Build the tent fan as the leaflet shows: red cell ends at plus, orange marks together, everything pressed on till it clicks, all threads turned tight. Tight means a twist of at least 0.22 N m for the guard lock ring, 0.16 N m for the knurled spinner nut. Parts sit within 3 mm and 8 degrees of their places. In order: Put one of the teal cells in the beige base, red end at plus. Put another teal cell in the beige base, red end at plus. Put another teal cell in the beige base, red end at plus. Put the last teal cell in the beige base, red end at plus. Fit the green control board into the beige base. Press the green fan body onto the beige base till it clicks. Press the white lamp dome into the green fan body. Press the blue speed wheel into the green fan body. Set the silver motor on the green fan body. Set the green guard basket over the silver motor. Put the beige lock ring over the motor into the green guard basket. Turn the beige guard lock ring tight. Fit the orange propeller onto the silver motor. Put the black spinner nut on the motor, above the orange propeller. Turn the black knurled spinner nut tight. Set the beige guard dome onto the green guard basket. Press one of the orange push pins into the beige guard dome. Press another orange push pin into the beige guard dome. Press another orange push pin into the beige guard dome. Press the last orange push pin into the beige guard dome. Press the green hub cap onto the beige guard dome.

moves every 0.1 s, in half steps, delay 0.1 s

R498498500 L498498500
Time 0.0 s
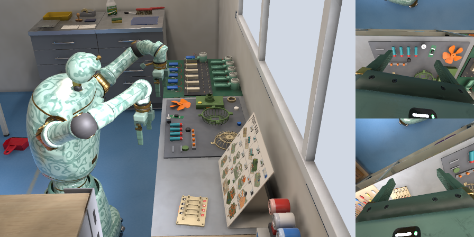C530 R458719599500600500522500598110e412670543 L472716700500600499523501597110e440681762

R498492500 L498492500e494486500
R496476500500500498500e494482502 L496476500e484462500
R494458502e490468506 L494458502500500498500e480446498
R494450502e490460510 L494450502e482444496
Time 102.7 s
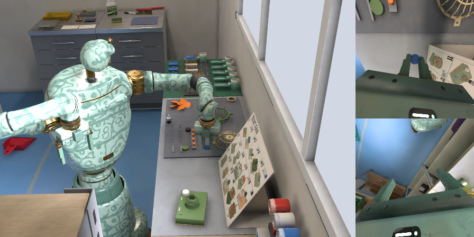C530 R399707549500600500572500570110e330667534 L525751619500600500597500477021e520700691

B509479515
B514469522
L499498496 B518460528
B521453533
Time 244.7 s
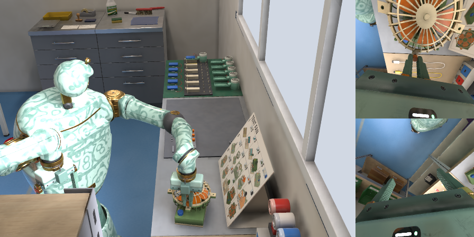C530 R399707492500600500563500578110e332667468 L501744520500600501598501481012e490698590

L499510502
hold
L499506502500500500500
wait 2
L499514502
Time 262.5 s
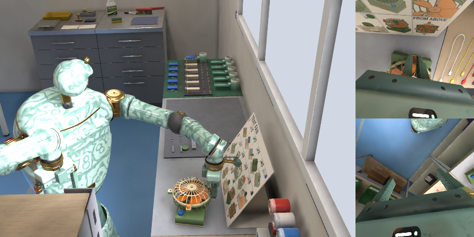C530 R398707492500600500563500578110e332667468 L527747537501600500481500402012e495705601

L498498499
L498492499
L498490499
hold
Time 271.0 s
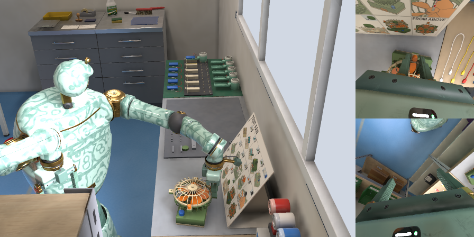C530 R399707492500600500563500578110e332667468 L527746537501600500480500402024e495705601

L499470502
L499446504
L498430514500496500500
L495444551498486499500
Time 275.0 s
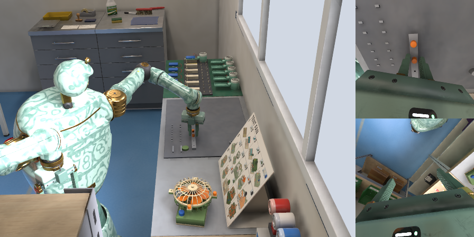C530 R399707492500600500563500578110e332667468 L512767672500600500596500474024e451691706

hold
L500500500500500500476
hold
hold
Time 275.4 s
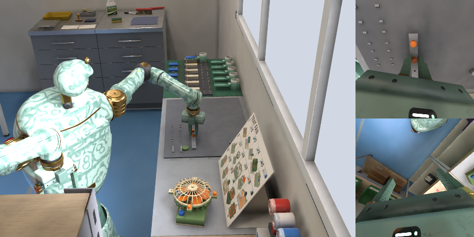C530 R399707492500600500563500578110e332667468 L512766672500600500597500474012e451691706

hold
L497496501
L498486499
L501470498e493500502
L499446489e496498501
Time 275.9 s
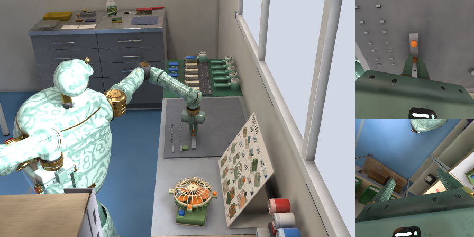C530 R399707492500600500563500578110e332667468 L512765672500600500596500474012e451691706

L500430473e503494499
L497436441500498500500
L498452411
L499468395500498500500
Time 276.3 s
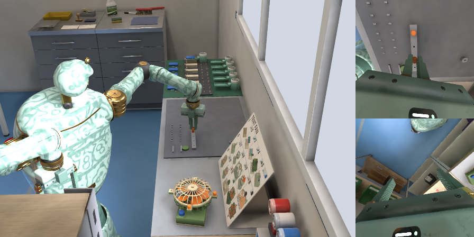C530 R398707492500600500563500578110e332667468 L512752665501600500597499474012e452690705

L498476393
L496478392
L496480392497498501500
L498482393
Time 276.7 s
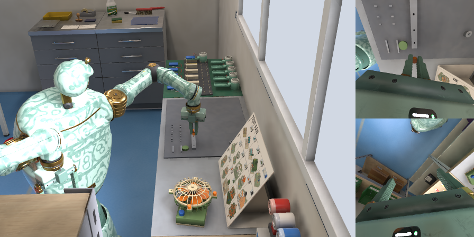C530 R399707492500600500563500578110e332667468 L511746642501600500597500475012e466691698

L498482393500496500500
L496484390
L496484390498498499500
L498486393498498499500e562518415
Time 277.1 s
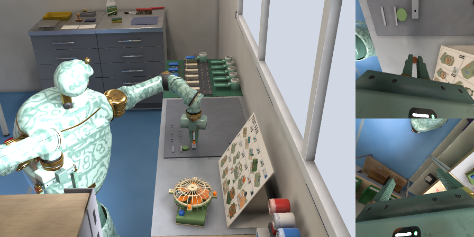C530 R399707492500600500563500578110e332667468 L511743619500600501597500477012e482697684

L498486393
L496486392500498500500
L496490392
L498490391499498497500
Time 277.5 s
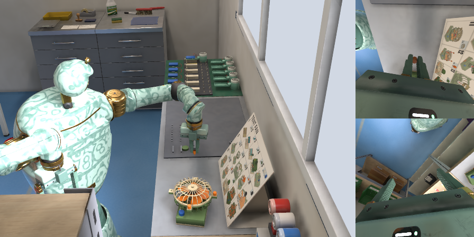C530 R399707492500600500563500578110e332667468 L510740595500600501598501478012e495700664

L498492393
L496498398498498499500
L497502409498498499500
L497510441
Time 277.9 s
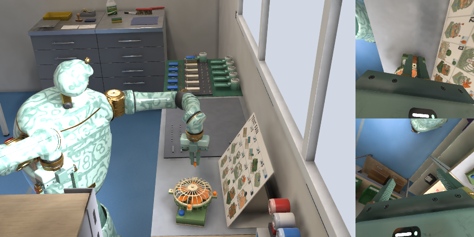C530 R399707492500600500563500578110e332667468 L510738572500600501598500480012e501700641

L501514471
L500512492
L499506497
L500502500
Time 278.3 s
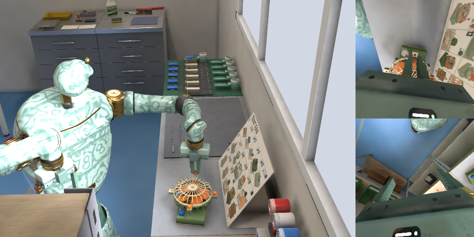C530 R399707492500600500563500578110e332667468 L510741563500600500598500480012e502701633

hold
hold
hold
hold
L500504500500498500500
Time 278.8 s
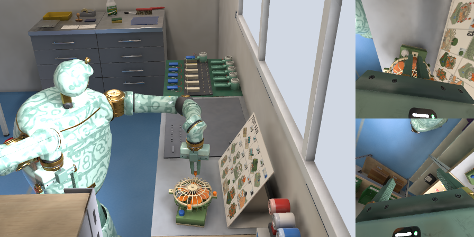C530 R399707492500600500563500578110e332667468 L510741563500600500598500480012e502702633

L502512501
L501516503
L499516502
L498514499
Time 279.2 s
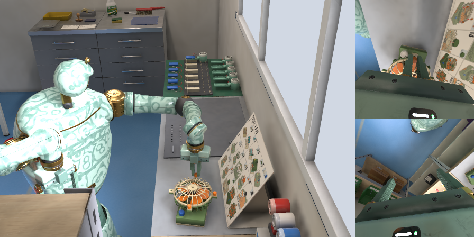C530 R399707492500600500563500578110e332667468 L510744563500600500598500481012e502703633

L500510500
hold
hold
L498514499
L498520499
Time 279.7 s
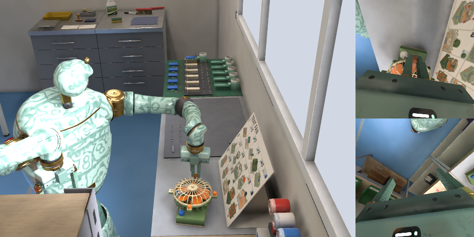C530 R398707492500600500563500578110e332667468 L510745563500600500598500481012e501704633

L499524497
L499528497
L499528497
L498522499
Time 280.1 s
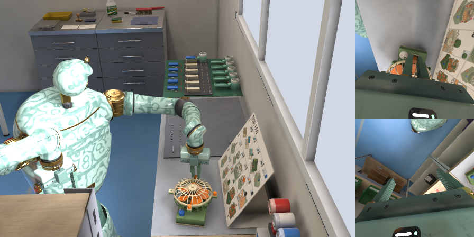C530 R398707492500600500563500578110e332667468 L510746563501600500598499481012e501705633

L498512499
L497504501
L499498502
L499492502
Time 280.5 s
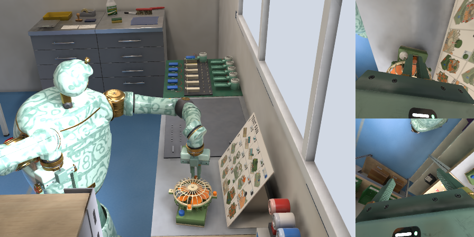C530 R399707492500600500563500578110e332667468 L510747562501600500598499481012e501705633

L499490502
hold
hold
hold
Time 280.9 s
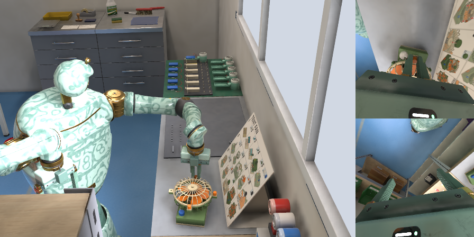C530 R399707492500600500563500578110e332667468 L510746562500600500598500481012e501705633

L499496502500500500512
hold
hold
hold
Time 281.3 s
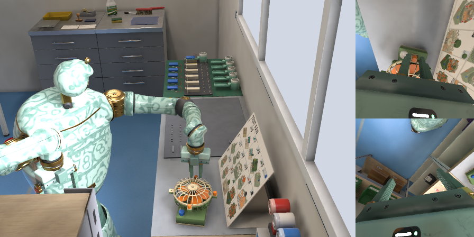C530 R399707492500600500563500578110e332667468 L510746563500600500598500481024e501704633

L497492501
L497478501
L499470523
L500472561
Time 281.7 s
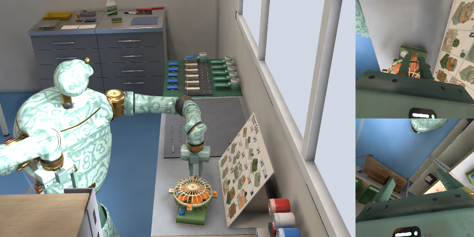C530 R399707492500600500563500578110e332667468 L510743563500600500598500481024e502703633

L501482590
L502494607500502500500
L500504613
L500508613502502501500
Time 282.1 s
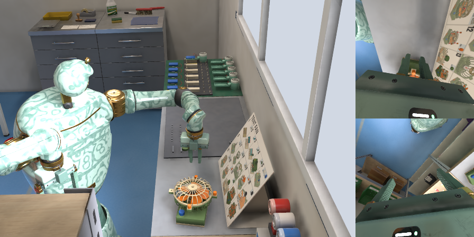C530 R399707492500600500563500578110e332667468 L510740583501600499598499480024e500700650

L500512613502502501500
L500512613501502503500
L500512613501502503500
L500514613502502501500
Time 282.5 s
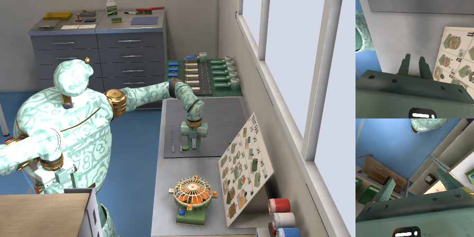C530 R399707492500600500563500578110e332667468 L511743607500600500598500479024e491699673

L500516613500502500500
L500516613500502500500
L500516613502502501500
L499516611502504501500
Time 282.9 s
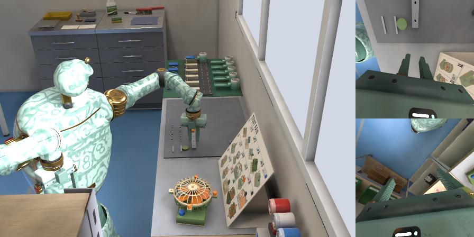C530 R399707492500600500563500578110e332667468 L511746632500600499597499478024e475694692

L499518611
L501520611
L501520611502502501500e434490532
L502522609e442500526
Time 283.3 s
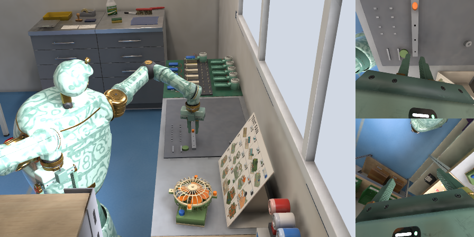C530 R399707492500600500563500578110e332667468 L511750656500600500597500476024e458687702

L502528603500502500500e450502520
L499534596500502500500e460504515
L498534575
L500530542502502501500
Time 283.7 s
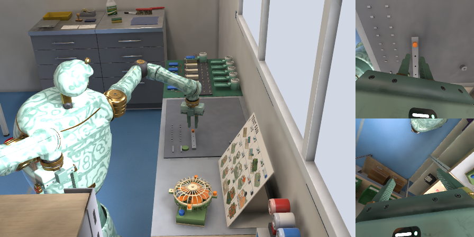C530 R399707492500600500563500578110e332667468 L511757677500600499597500475024e447688707

L501522517
hold
hold
hold
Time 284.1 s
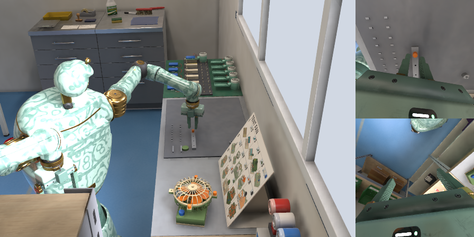C530 R399707492500600500563500578110e332667468 L511761681500600500597500474024e446689707

L498510499
L501520498
L501524498501500498500
L500522500
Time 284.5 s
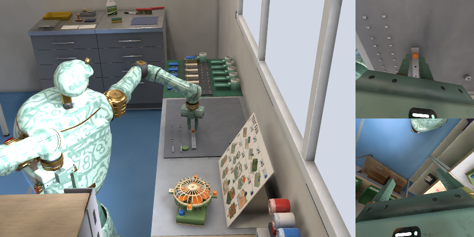C530 R399707492500600500563500578110e332667468 L511764681500600500597500474024e447689707

L498514499
hold
hold
L500498500
L500498500500500500476
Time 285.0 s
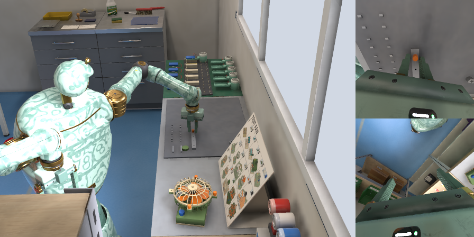C530 R399707492500600500563500578110e332667468 L511767680500600500597500474024e447690707

hold
hold
hold
L500498500
L500486500
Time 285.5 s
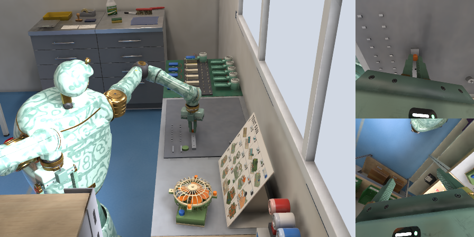C530 R399707492500600500563500578110e332667468 L511766680500600500597500474011e447690707

L498470499
L494448492500502500500e486494504
L490432478500504500500e486492504
L476440449500516500500
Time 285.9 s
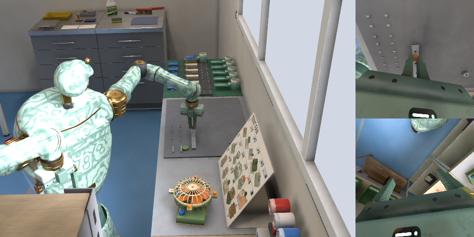C530 R399707492500600500563500578110e332667468 L511758679501600500596499473011e446688707

L464458422499526502500
L458472407499532502500
L455480402497534501500e521500492
L455484402497534501500e530506491
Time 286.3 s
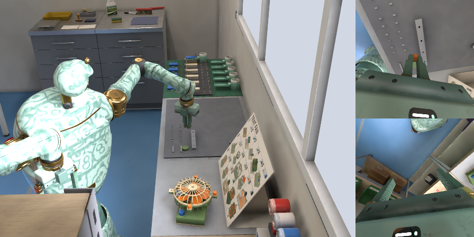C530 R399707492500600500563500578110e332667468 L503749662501600501589500455011e446685707

L456484400499532502500e545508485
L458486399500532500500e557510478
L461486398498534499500e568516469
L462486398497534501500
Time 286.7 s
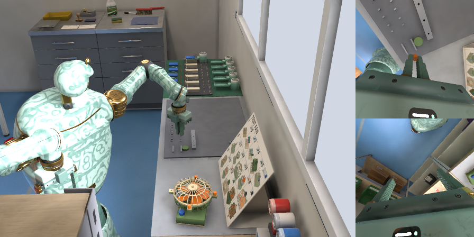C530 R399707492500600500563500578110e332667468 L494746641501600501576500435011e455687704

L465486397499532502500
L469486396499532502500
L471486397498532499500
L471488397498532499500
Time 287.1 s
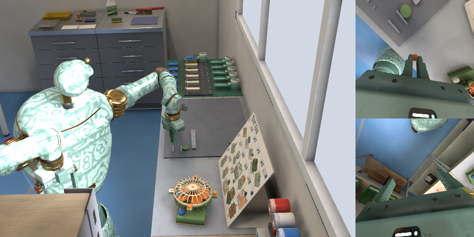C530 R399707492500600500563500578110e332667468 L487743619500600500557500418011e474693692

L474488396500532500500
L481488393499532502500e575526379
L483488392499532502500
L487490393498532499500
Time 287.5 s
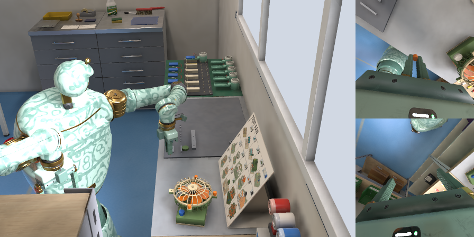C530 R399707492500600500563500578110e332667468 L482741596500600501536501407011e493702669

L491492395498532499500
L497492394498532499500
L502492394498534499500
L508494394498532499500
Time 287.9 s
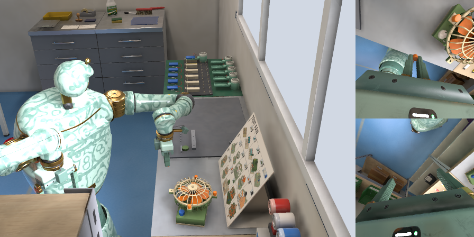C530 R399707492500600500563500578110e332667468 L481739573500600501512501401011e501703642

L512496395498532499500
L514502402498530499500
L513508412498526499500
L510514442498518499500
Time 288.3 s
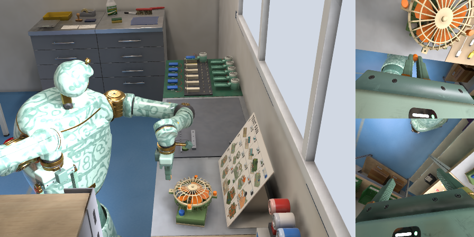C530 R399707492500600500563500578110e332667468 L483738551500600501489501401011e501705620

L506516473498508499500
L505512491
L503506499
L502502501
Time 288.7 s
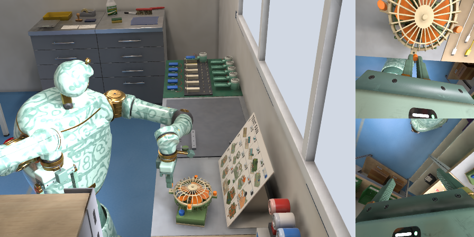C530 R399707492500600500563500578110e332667468 L484741545500600500483500401011e498708612

L500500500500502500500
hold
L499500502
hold
hold
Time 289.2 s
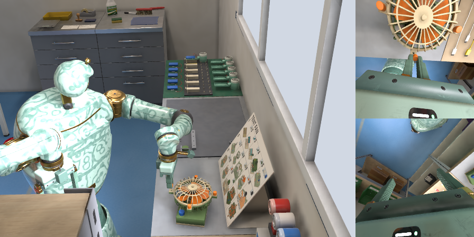C530 R399707492500600500563500578110e332667468 L484742545500600500482500402011e498709612

hold
L499500502
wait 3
L497504503
L496508507500502500500
L498514508
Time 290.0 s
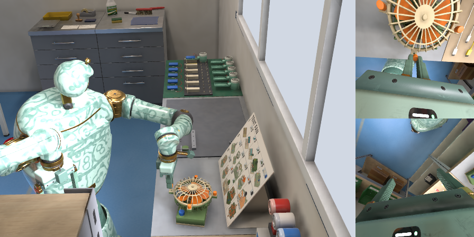C530 R399707492500600500563500578110e332667468 L484742545500600500482500402011e498709612

L499516504
L500514500
L500510500
hold
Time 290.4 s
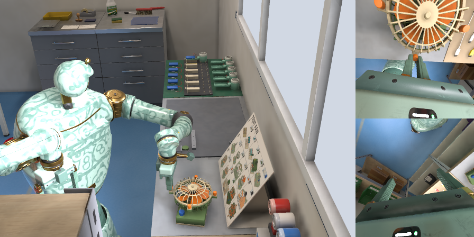C530 R398707492500600500563500578110e332667468 L484745546500600500481500402012e498711613

hold
hold
L502514501
L502520501
L502524501
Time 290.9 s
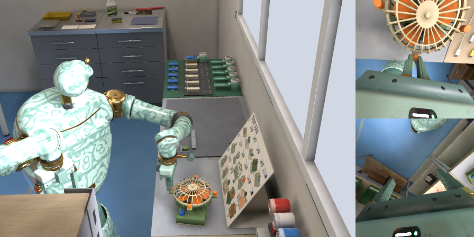C530 R398707492500600500563500578110e332667468 L484746546500600500481500402012e498712613

L504528499
L504526499
hold
L502512501
L500504500
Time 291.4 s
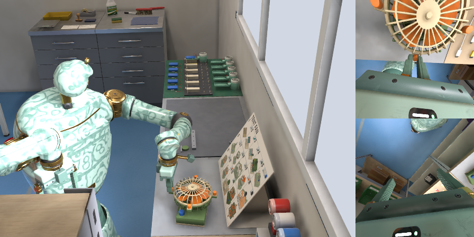C530 R398707492500600500563500578110e332667468 L484747546500600500481500402012e498714614

L500496500
L497492501
L497490501
hold
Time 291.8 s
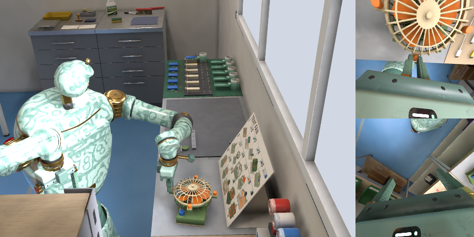C530 R399707492500600500563500578110e332667468 L484747546500600500481500402012e498713614

hold
hold
L497496501501500498536
hold
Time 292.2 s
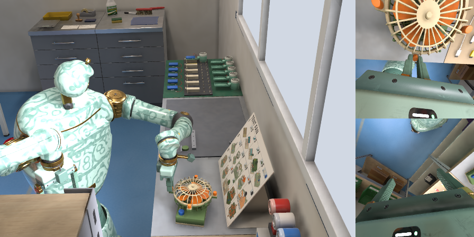C530 R399707492500600500563500578110e332667468 L484746546500600500481500402012e498712614

hold
hold
L500498500
L500486500
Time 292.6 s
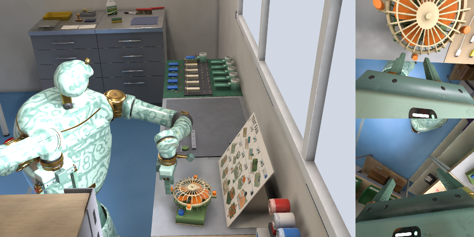C530 R399707492500600500563500578110e332667468 L484746546501600500481500402048e498712613

L498474508
L489470534
L479470562499498502500
L471478585499496502500
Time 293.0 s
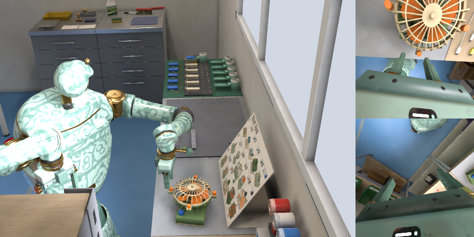C530 R399707492500600500563500578110e332667468 L483741550501600500481500402048e499708616

L471492600500494500500
L478502604502494501500
L488508605501494503500
L500512607501496503500e487510611
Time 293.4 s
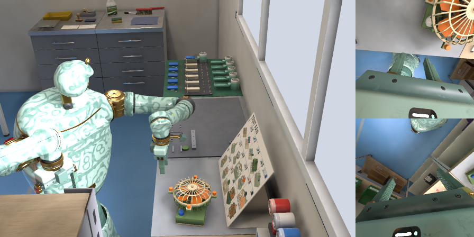C530 R399707492500600500563500578110e332667468 L478739571501600499486500401048e502704634

L511514608502496501500
L519518607502494501500
L526520604502494501500
L529520601502496501500
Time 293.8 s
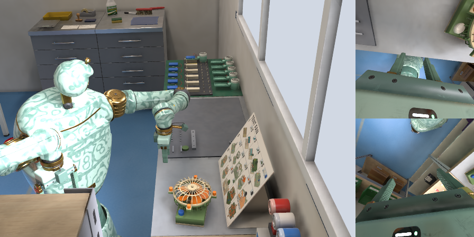C530 R399707492500600500563500578110e332667468 L480743594500600499489499401048e497705659

L532520600502496501500
L534520601502494501500
L536522599
L537522597501496498500
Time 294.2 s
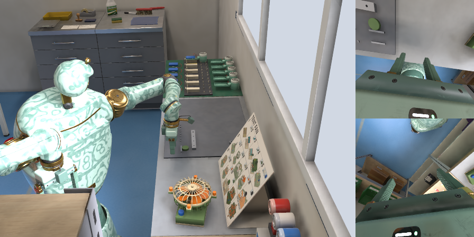C530 R399707492500600500563500578110e332667468 L488747615500600500493500400048e482699685

L537524597501494498500
L537528597
L534534592500496500500e440472532
L531542581500496500500
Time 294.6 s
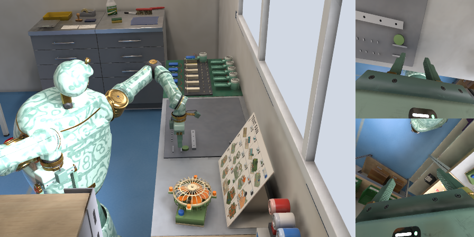C530 R399707492500600500563500578110e332667468 L496754636500600500497500400048e464685698

L526548565500496500500
L513544538
L504532514
L501516503
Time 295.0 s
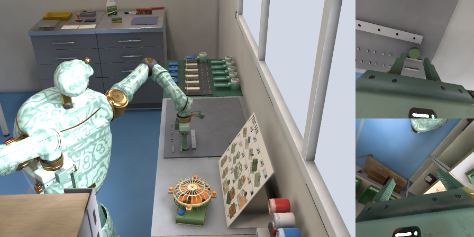C530 R399707492500600500563500578110e332667468 L500763647500600499499499400048e458683701

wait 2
L498498499
L498500499
L500510500
L500518500
